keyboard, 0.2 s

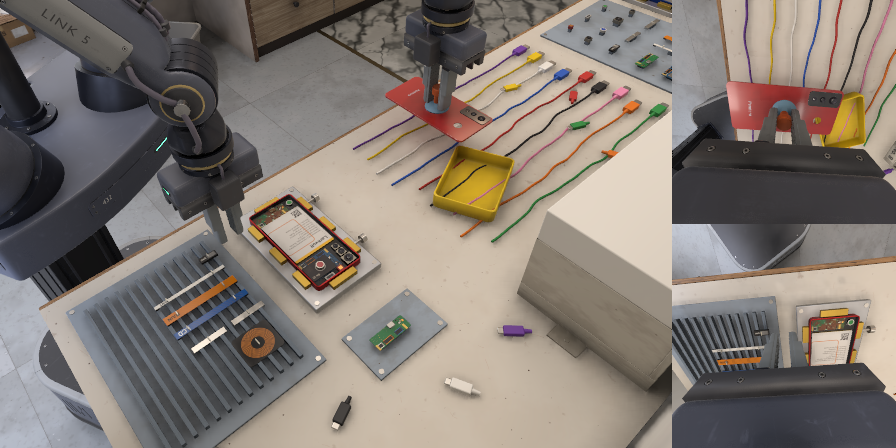R -167 526 467, 0 100 0, 77 0 64, 14. L 134 493 693, 0 100 0, 64 0 -77, 18. Camera 1372, -3 75 67, 100 5 0

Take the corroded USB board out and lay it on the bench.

R> d31 f1 w31 L> x18
